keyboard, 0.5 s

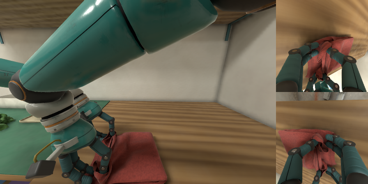R -107 253 177, 31 95 2, -95 31 -6, 17, tips 0 -18 145, 12 17 146, -12 17 146. L -118 248 306, 52 85 3, 85 -52 7, 18, tips 0 18 145, 12 -16 146, -12 -17 146. Base. Head 18 14. Camera 286, 0 25 97, 100 0 0

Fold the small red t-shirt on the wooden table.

R> x8 thumb 0 11 -4 index 0 -9 -2 middle 0 -9 -3 L> x13 thumb 0 -13 -3 index 0 11 -2 middle 0 10 -3
